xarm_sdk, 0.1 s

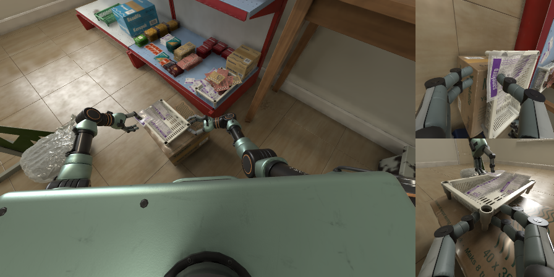R 521 80 216, 8 96 -28, 100 -6 8, 26, tips 0 -16 146, 12 36 147, -12 18 146. L 558 378 225, 40 -42 -82, 56 -59 57, 42, tips 0 30 145, 12 -29 147, -12 -29 147. Camera 113 -3 904, 43 -2 -90, -5 -100 0
right.set_servo_cartesian([521.4, 80.3, 215.8, 163.6, -73.1, 102.5])
right.set_gripper_position(176)
right.move_thumb(0.0, -16.3, 145.5)
right.move_index(11.5, 36.2, 147.3)
right.move_middle(-11.5, 17.7, 146.2)
left.set_servo_cartesian([558.2, 378.2, 224.6, 145.0, 0.0, 43.5])
left.set_gripper_position(286)
left.move_thumb(0.0, 30.4, 145.4)
left.move_index(11.5, -29.2, 146.6)
left.move_middle(-11.5, -29.2, 146.6)

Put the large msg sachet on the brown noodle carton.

right.set_servo_cartesian([521.3, 80.2, 215.7, 163.7, -73.1, 102.5])
right.set_gripper_position(79)
right.move_thumb(0.0, -8.6, 142.8)
right.move_index(11.5, 31.7, 146.9)
right.move_middle(-11.5, 12.3, 144.6)
left.set_servo_cartesian([558.5, 378.5, 224.2, 145.1, 0.0, 43.5])
left.set_gripper_position(223)
left.move_thumb(0.0, 25.7, 145.2)
left.move_index(11.5, -24.2, 146.6)
left.move_middle(-11.5, -24.2, 146.6)
